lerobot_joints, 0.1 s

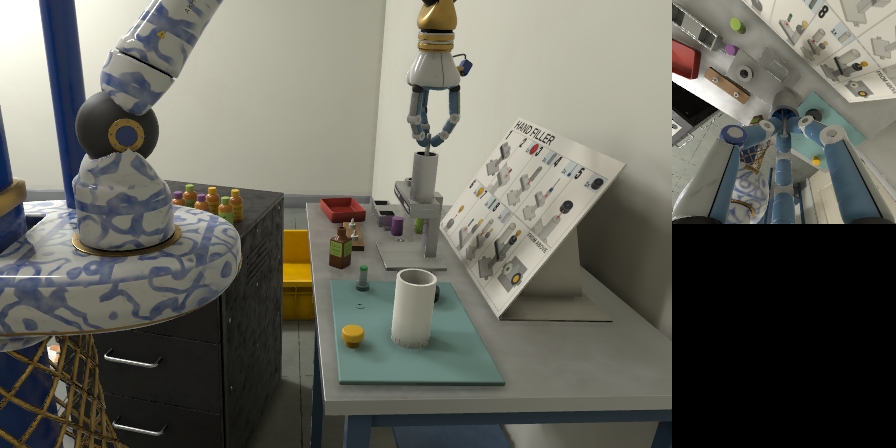R joints -27 27 -20 81 12 71 89, 558 122 1055, 4 4 -100, 11 -99 -3, 7, tips 0 -11 147, 11 6 147, -9 5 146. Torso joints 518. Base. Camera 296 -801 1234, 11 93 -35, 99 -9 5
{"j1.pos": -27.0, "j2.pos": 27.1, "j3.pos": -20.3, "j4.pos": 80.9, "j5.pos": 11.6, "j6.pos": 71.1, "j7.pos": 88.9, "grip.pos": 5, "thumb_x.pos": 0.0, "thumb_y.pos": -11.3, "thumb_z.pos": 146.8, "index_x.pos": 10.5, "index_y.pos": 6.1, "index_z.pos": 146.9, "middle_x.pos": -9.1, "middle_y.pos": 5.0, "middle_z.pos": 146.4, "t1.pos": 517.9, "forward.pos": 0.0, "left.pos": 0.0, "turn_left.pos": 0.0}

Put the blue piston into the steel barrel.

{"j1.pos": -26.9, "j2.pos": 27.1, "j3.pos": -20.3, "j4.pos": 80.9, "j5.pos": 11.6, "j6.pos": 71.1, "j7.pos": 88.9, "grip.pos": 10, "thumb_x.pos": 0.0, "thumb_y.pos": -17.3, "thumb_z.pos": 146.8, "index_x.pos": 15.5, "index_y.pos": 9.1, "index_z.pos": 146.9, "middle_x.pos": -14.1, "middle_y.pos": 8.0, "middle_z.pos": 146.3, "t1.pos": 517.9, "forward.pos": 0.2, "left.pos": -0.1, "turn_left.pos": 0.0}
